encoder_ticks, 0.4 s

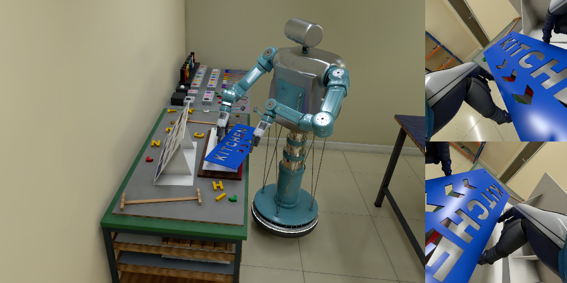R joints 47 15 -42 91 30 -76 15, 550 -61 933, 0 0 -100, 87 49 0, 64, tips 15 -7 124, 15 101 125, 6 44 74. L joints 66 29 -85 116 26 -100 115, 461 96 930, 9 -15 -98, -86 -51 0, 63, tips 11 4 123, 15 -104 124, 7 -43 74. Torso joints 352. Base. Camera 1524 1169 1820, -51 -69 -50, -81 58 2
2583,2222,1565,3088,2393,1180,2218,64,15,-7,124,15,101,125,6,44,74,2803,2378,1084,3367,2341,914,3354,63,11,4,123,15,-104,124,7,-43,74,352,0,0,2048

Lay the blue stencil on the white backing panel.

2582,2216,1561,3091,2396,1178,2223,48,23,-4,124,19,92,127,6,44,74,2805,2372,1085,3365,2336,917,3357,63,21,4,123,19,-108,123,7,-44,73,352,-14,-31,2067
